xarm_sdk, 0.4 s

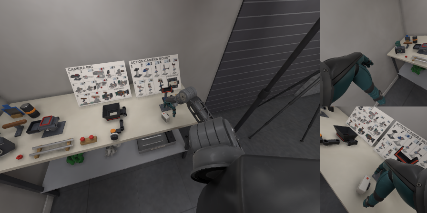R 145 -638 950, 5 8 -100, 65 -76 -3, 59, tips 15 -4 124, 15 98 126, 6 43 74, -10 40 66. L 632 81 1276, 13 -15 -98, -99 5 -14, 96, tips 15 12 123, 21 -106 124, 4 -106 125, -13 -107 122. Base. Head -86 46. Camera 166 -80 1571, 5 -69 -72, -100 -7 0
right.set_servo_cartesian([145.4, -638.3, 949.9, -178.4, -5.4, 40.0])
right.set_gripper_position(523)
right.move_thumb(14.9, -3.6, 124.2)
right.move_index(14.8, 97.7, 125.5)
right.move_middle(6.3, 43.3, 74.3)
right.move_ring(-9.8, 39.8, 65.6)
left.set_servo_cartesian([631.8, 81.5, 1276.1, -172.0, -8.0, -94.2])
left.set_gripper_position(850)
left.move_thumb(15.0, 12.0, 123.1)
left.move_index(21.1, -105.6, 124.2)
left.move_middle(4.0, -106.2, 125.3)
left.move_ring(-12.6, -106.9, 121.5)
base.move(0.0, 0.0, 0.0)
head.move(-86.0, 46.2)

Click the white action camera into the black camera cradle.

right.set_servo_cartesian([129.1, -638.7, 936.9, -179.5, -31.7, 39.8])
right.set_gripper_position(522)
right.move_thumb(15.0, -3.6, 124.3)
right.move_index(14.8, 97.6, 125.5)
right.move_middle(6.3, 43.0, 73.6)
right.move_ring(-9.9, 39.8, 65.7)
left.set_servo_cartesian([631.6, 81.2, 1275.9, -172.1, -8.0, -94.2])
base.move(-0.1, 0.0, 0.0)
head.move(-85.8, 46.2)
